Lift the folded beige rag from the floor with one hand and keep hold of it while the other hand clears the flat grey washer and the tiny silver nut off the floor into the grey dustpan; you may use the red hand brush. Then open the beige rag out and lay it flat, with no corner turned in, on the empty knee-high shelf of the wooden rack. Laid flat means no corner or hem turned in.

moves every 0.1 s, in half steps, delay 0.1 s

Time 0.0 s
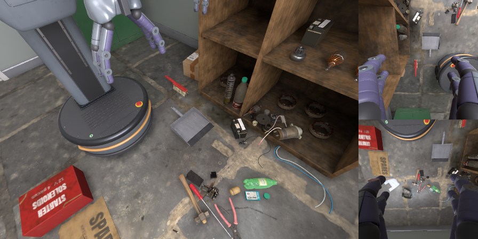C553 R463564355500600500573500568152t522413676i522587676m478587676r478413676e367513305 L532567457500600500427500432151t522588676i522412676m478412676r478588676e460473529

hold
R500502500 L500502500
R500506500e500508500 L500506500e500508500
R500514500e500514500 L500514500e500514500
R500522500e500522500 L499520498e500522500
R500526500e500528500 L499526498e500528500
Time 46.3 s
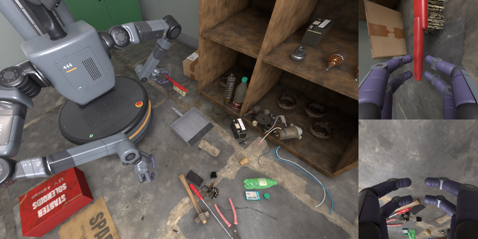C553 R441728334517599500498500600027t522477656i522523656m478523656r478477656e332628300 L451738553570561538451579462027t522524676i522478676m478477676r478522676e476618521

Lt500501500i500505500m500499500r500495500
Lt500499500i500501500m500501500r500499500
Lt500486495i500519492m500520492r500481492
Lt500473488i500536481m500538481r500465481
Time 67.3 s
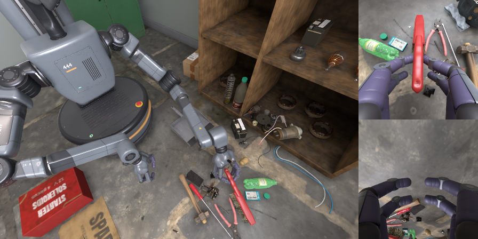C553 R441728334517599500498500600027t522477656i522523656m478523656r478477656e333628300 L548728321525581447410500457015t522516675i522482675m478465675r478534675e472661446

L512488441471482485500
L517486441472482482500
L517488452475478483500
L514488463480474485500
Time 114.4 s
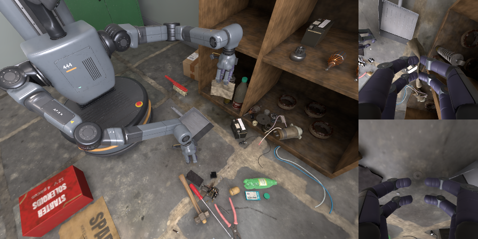C553 R501750367517598501495500600027t522477656i522523656m478523656r478477656e392644344 L551663441500600500548500588000t522510673i522493671m478492672r478509672e478622517

R500520500
R501516502
hold
R500502500
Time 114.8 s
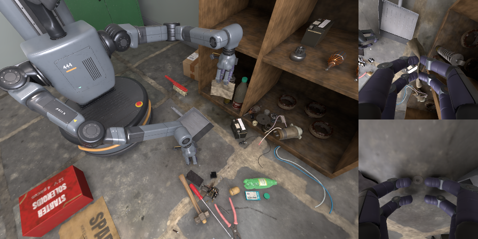C553 R501755367517599501496500600027t522477656i522523656m478523656r478477656e392646347 L551662441500600500548500588000t522510673i522493671m478492672r478509672e478622517

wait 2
R500502500
R500504500
R500504500
hold
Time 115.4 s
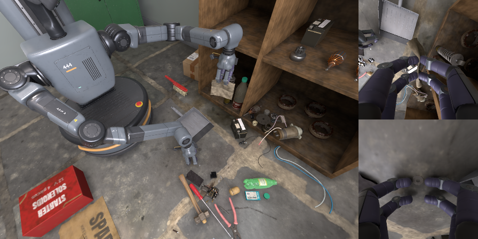C553 R501755367517599500496500600027t522477656i522523656m478523656r478477656e392646348 L551662441500600500548500588000t522510673i522493671m478492672r478509672e478622517

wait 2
Rt500505500i500496500m500495500r500505500
hold
Rm500495500r500505500
Rt500503501i500496501m500495500r500505500
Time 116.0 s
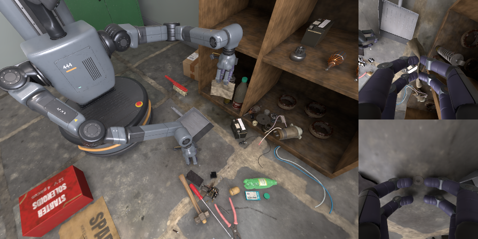C553 R501755367517599500496500600021t522481655i522521655m478520656r478480656e392646348 L551663441500600500548500588000t522510673i522493671m478492672r478509672e477622517

Ri500496501m500495500r500505500
R498504501t500497500i500501500m500495500r500505500
Rt500497500i500501500m500495500r500505500
R500504500m500495500r500505500
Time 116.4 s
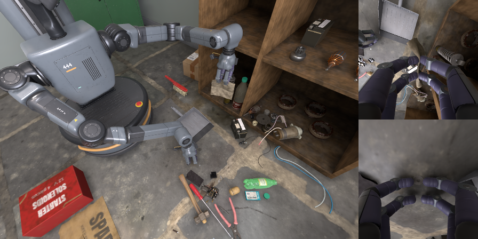C553 R501755367517599500496500600018t522482656i522519656m478514656r478486656e392646348 L551662441500600500548500588000t522510673i522493671m478492672r478509672e478622517

Rm500495500r500505500
Rm500495500r500505500
Rt500501500i500500501m500499499r500501499
Rt500504500i500496499m500497498r500503498
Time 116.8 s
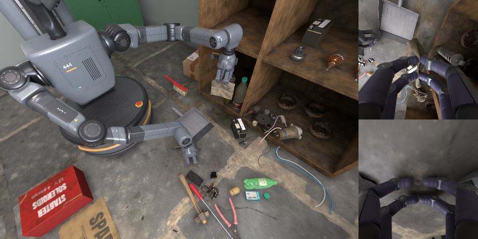C553 R501755367517599500496500600019t522481655i522519655m478509656r478491656e392646348 L551662441500600500548500588000t522510673i522493671m478492672r478509672e478622517

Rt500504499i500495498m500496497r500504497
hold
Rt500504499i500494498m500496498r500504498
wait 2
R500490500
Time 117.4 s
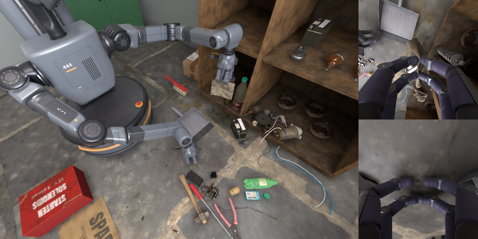C553 R501755367517599500496500600018t522483655i522519656m478508655r478492655e392646348 L551662441500600500548500588000t522510673i522493671m478492672r478509672e478622517

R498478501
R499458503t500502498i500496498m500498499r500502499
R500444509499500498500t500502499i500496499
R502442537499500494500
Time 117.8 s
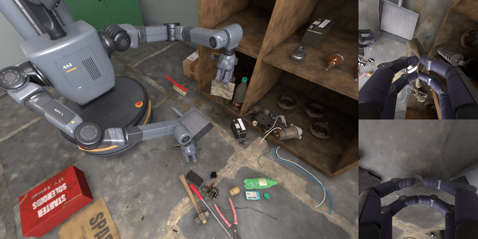C553 R501749367518598500496500600017t522483656i522519656m478508655r478492655e391645344 L551663441500600500548500588000t522510673i522493671m478492672r478509672e478622517

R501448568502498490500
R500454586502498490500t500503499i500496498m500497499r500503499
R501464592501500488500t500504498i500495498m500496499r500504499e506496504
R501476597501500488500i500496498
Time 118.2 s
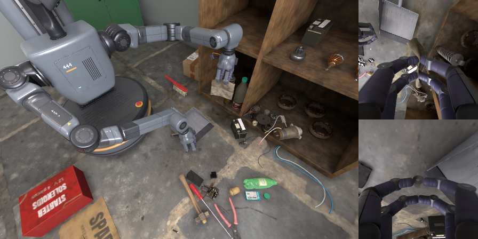C553 R501737383525597501495500600017t522483656i522518656m478508655r478492655e390643340 L551662441500600500548500588000t522510673i522493671m478492672r478509672e478622517

R501486597501498488500m500497499r500503499
R500496599501498488500t500503499
R499508598501500488500
R498528587502500490500
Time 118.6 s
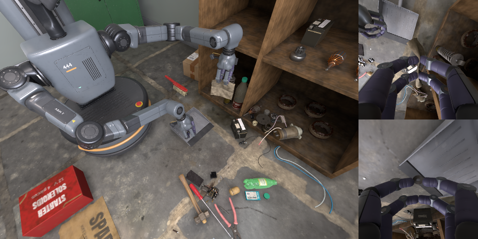C553 R501735405533594502495500600017t522483656i522518656m478508656r478492656e392644345 L551662441500600500548500588000t522510673i522493671m478492672r478509672e478622517

R500546571500500491500
R501558539
R499562512
R499552498t500503498
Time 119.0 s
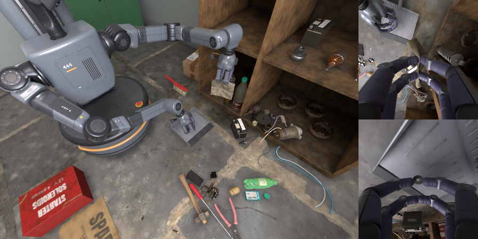C553 R502746417537593502495500600017t522483657i522518656m478508656r478492656e393650356 L551662441500600500548500588000t522510673i522493671m478492672r478509672e478622517

R499536498t500504498i500495498m500496498r500504498
R500516500t500503498m500497498r500503498
Ri500496498
hold
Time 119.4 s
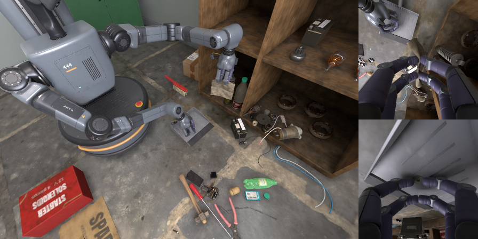C553 R502752417538593502495500600017t522483656i522519656m478508656r478492656e392653360 L551663441500600500548500588000t522510673i522493671m478492672r478509672e478622517

hold
Rt500501499i500498499m500499499r500501499
Rt500500501i500499500m500499500r500501500
Rt500498500i500502500m500501500r500499500
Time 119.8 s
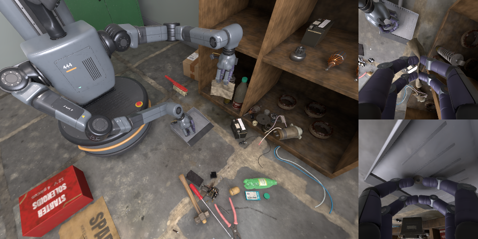C553 R501752417538593502495500600017t522483656i522519656m478508656r478492656e392653360 L551663441500600500548500588000t522510673i522493671m478492672r478509672e477622517

Rt500497500i500503500m500503500r500497500
Rt500495500i500506500m500507500r500493500
Rt500496500i500506500m500512500r500488500
Rt500498499i500502500m500511500
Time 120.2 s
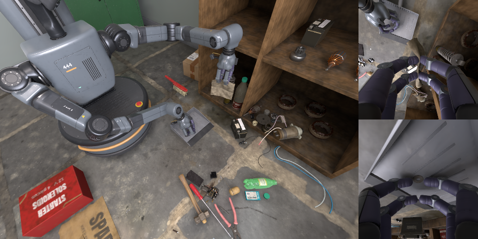C553 R501752417538593502495500600024t522479657i522522656m478512656r478488656e392653360 L551663441500600500548500588000t522510673i522493671m478492672r478509672e477622517

Ri500498500
Rr500497500
hold
hold
hold
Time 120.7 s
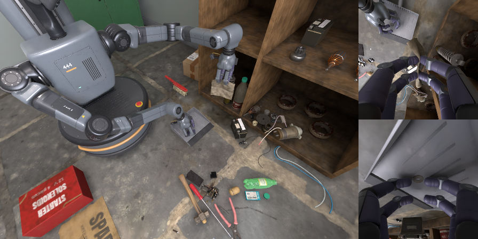C553 R501752417538593502495500600025t522478656i522521656m478522656r478479656e392653360 L551663441500600500548500588000t522510673i522493671m478492672r478509672e477622517

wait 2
R500488500e505490491
R500464500
R502440490
R506424475
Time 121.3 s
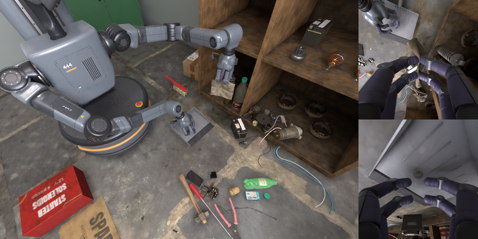C553 R501747417538593502495500600025t522478656i522521656m478522656r478479656e393651357 L551663441500600500548500588000t522510673i522493671m478492672r478509672e478622517

R513434448500502500500
R518462421
R522486401501504502500
R524496396e492480464
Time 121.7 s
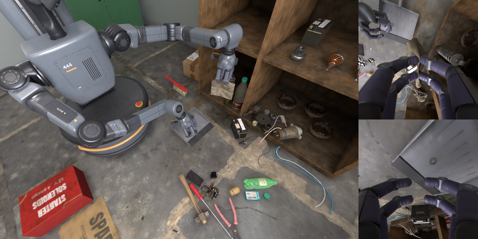C553 R505735403538592501496500600025t522478656i522521656m478522656r478479656e392646347 L551663441500600500548500588000t522510673i522493671m478492672r478509672e478622517

R524500396500504500500
R523508397
R523516399500504500500
R523522397
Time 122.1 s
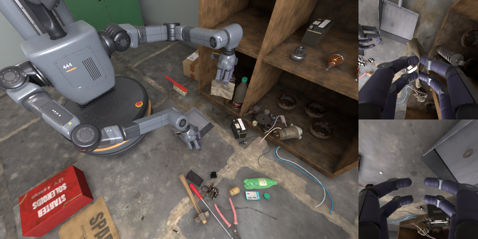C553 R510736380537593501499500600025t522478656i522521656m478522656r478479656e390643340 L551663441500600500548500588000t522510673i522493671m478492672r478509672e477622517

R521526402500504500500
R521526407
R517522422499504498500
R512518439
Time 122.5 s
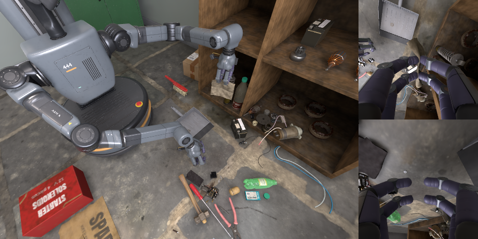C553 R515742359537593500501499600025t522478656i522521656m478522656r478479656e390643341 L551663441500600500548500588000t522510673i522493671m478492672r478509672e477622517

R507510464
R505504487
R502500499
hold
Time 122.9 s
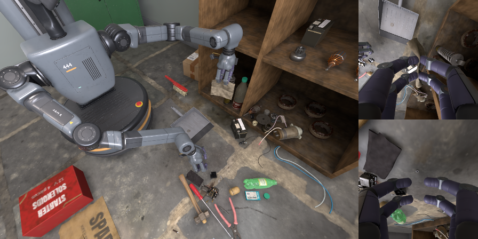C553 R517744352538593500502500600025t522478656i522521656m478522656r478479656e391643342 L551663441500600500548500588000t522510673i522493671m478492672r478509672e478622517

hold
R502516499t500501500i500499500m500499500r500501500
R503534496t500506498i500492496m500492496r500508496
R503538496t500504500i500496500m500497500r500503500
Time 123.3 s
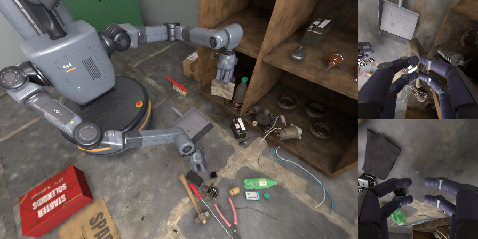C553 R517747352538593499502500600024t522478656i522521656m478521656r478479656e391644344 L551662441500600500548500588000t522510673i522493671m478492672r478509672e478622517

R504530498498502501500t500505498i500493497m500493497r500507497
R502524499t500510495i500485492m500485493r500515493
R498518501t500499500i500498500m500499500r500501500
R499508498t500504499i500493498m500493498r500507498
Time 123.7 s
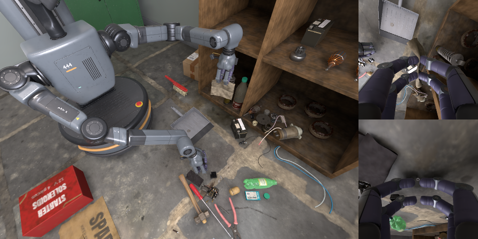C553 R517753351537593499503500600002t522488652i522509651m478510651r478491651e394646352 L551663441500600500548500588000t522510673i522493671m478492672r478509672e478622517

R500502500t500495504i500509506m500508505r500492505
hold
hold
Rt500499501
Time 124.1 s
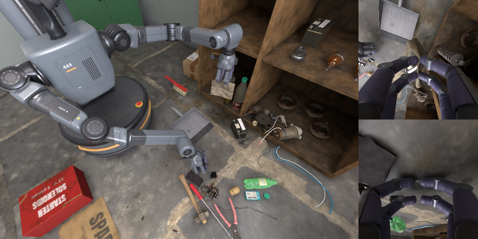C553 R517754351537593498503501600011t522484655i522514655m478515655r478485655e394647353 L551663441500600500548500588000t522510673i522493671m478492672r478509672e477622517

hold
R500502500
R500504500i500502501
R500506500t500499501
hold
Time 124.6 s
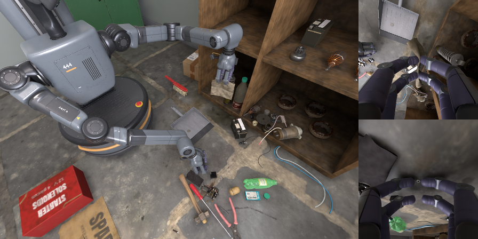C553 R517754351537593498503501600013t522484655i522516655m478516655r478484656e394647353 L551662441500600500548500588000t522510673i522493671m478492672r478509672e477622517

R500504500
Rt500499502
hold
Ri500502502
Rt500503501i500497501m500496500r500504500
Rt500504501i500496501
Ri500495500m500495500r500505500
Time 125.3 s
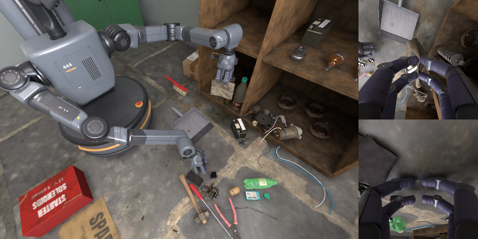C553 R517754351537593498503501600012t522485656i522516656m478515656r478485656e394647353 L551662441500600500548500588000t522510673i522493671m478492672r478509672e477622517

R500504500t500504500i500495500m500495500r500505500
Rt500503500i500495500m500496500r500505500
R499502503t500503500i500495500m500495500r500505500
Rt500499500i500500501m500495500r500504500
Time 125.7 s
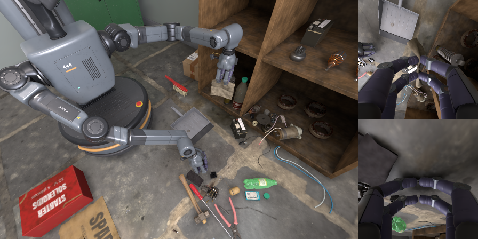C553 R517754351537593498503501600003t522489656i522511656m478510656r478491656e395647353 L551662441500600500548500588000t522510673i522493671m478492672r478509672e477622517

Rt500501499i500498498m500498499r500501499
R500506500t500502498i500496497m500497497r500503497
R500504500
Rt500503499i500495498m500496498r500504498
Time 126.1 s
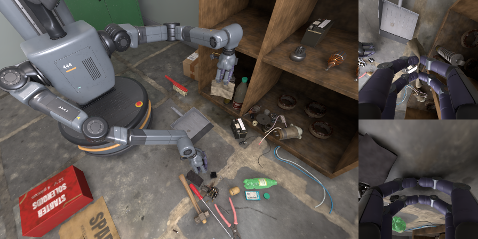C553 R517754351537593498503501600003t522489655i522511655m478508655r478492655e394647353 L551662441500600500548500588000t522510673i522493671m478492672r478509672e477622517

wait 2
R500488500
R499474503
R496452506i500496499m500498499r500503499
R493438519502498499500t500502499i500497499r500502499
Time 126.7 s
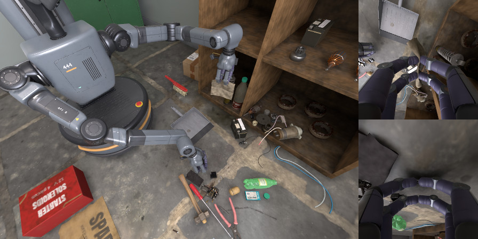C553 R517751351537593498503501600003t522489656i522510656m478508655r478492655e393646350 L551663441500600500548500588000t522510673i522493671m478492672r478509672e478622517

R483444550
R474458582501496502500
R469470598501496502500t500503499i500496498r500503499e489496481
R468472601500496500500t500503498i500495497m500497498r500504498
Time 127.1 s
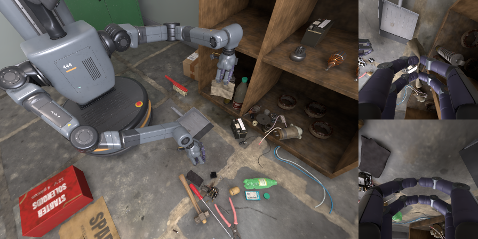C553 R513739362537593499501500600002t522489656i522510656m478508655r478492656e388644339 L551663441500600500548500588000t522510673i522493671m478492672r478509672e478622517

R468478601500496500500
R468486603503496501500t500504498i500494497m500496498r500505498
R467494604503496501500
R466500602500496500500t500503499i500495498m500497499r500503499
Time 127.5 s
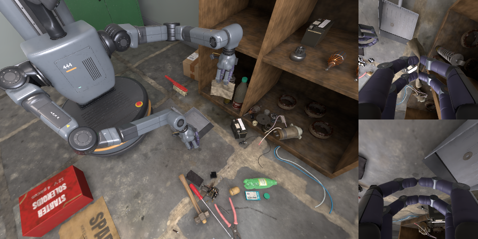C553 R506734385538593501499500600002t522489656i522510656m478508655r478492655e387645339 L551663441500600500548500588000t522510673i522493671m478492672r478509672e478622517

R466506602500496500500i500496498m500498499r500502499e508512527
R466512602500496500500
R468522597500496500500t500503498
R473536585
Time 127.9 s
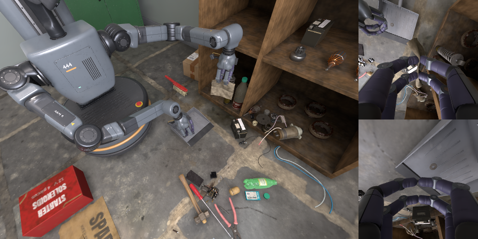C553 R498736408538593501496500600002t522489657i522510657m478508656r478492656e389648345 L551662441500600500548500588000t522510673i522493671m478492672r478509672e477622517

R484556551
R493568519
R496560502
R499540498502498499500
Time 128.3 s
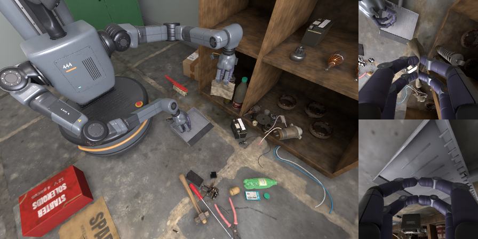C553 R494747420537593502495500600002t522489657i522510657m478508656r478492656e389654354 L551663441500600500548500588000t522510673i522493671m478492672r478509672e477622517

R500518500
R502504499
hold
hold
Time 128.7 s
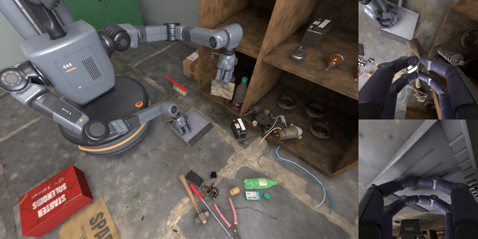C553 R494753420537593503494499600002t522490656i522511657m478508656r478492656e388656356 L551662441500600500548500588000t522510673i522493671m478492672r478509672e477622517

Rt500502499i500497498m500498499r500502499 L501488502502502499500
Rt500501500i500499500m500499500r500501500 L504474503504504498500e505468506
Rt500499500i500501500m500501500r500499500 L504462503505506496500e508454507
Rt500497500i500502500m500502500r500498500 L504454503506508495500e505460506
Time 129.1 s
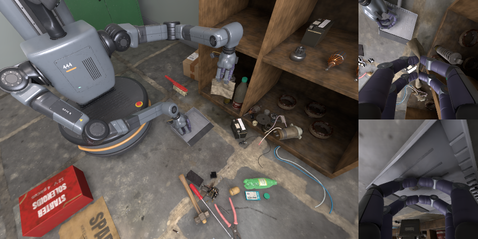C553 R494753420537593503494499600002t522490656i522511657m478508656r478492656e388656356 L551660442501600501549498587000t522510673i522493671m478492672r478509672e478619518

Rt500496500i500504500m500504500r500496500 L504446505508508494500e507464501
R500496500t500495500i500505500m500505500r500495500 L505440506508510494500e510456498
R500478500t500487501i500513500m500512500r500487500 L505436506508510494500
R499454498t500481500i500518500m500519500r500480500e507482477 L505436506508510494500
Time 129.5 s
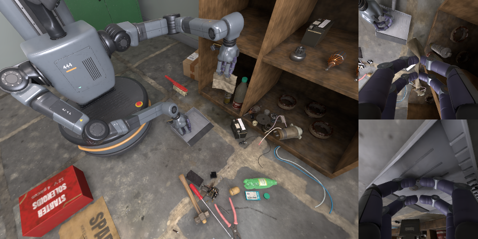C553 R494752420537593503494499600009t522486656i522514657m478512656r478489656e388656356 L552648443506600507555491583000t522510673i522493671m478492672r478509672e480610518

R497430493t500482501i500518501m500520502r500479502 L505436506510510493500
R490416483t500490501 L507436506510510493500
R476418463r500493501 L506436504507510492500
R466432441 L505436506507510492500
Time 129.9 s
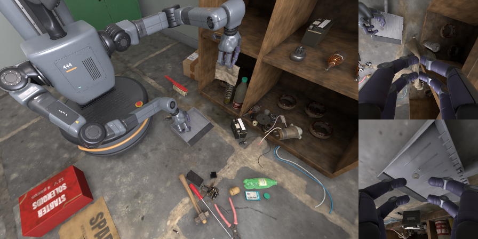C553 R493738418538592503494499600047t522466657i522532657m478532657r478468658e388651348 L554634445511598513560483578000t523510673i522493671m478492672r478509672e481599517

R460442428m500501500 L505436506510510493500
R456448424 L505436506510510493500
R453450423e452468425 L505438506508510494500
R453452423 L505442506508510494500
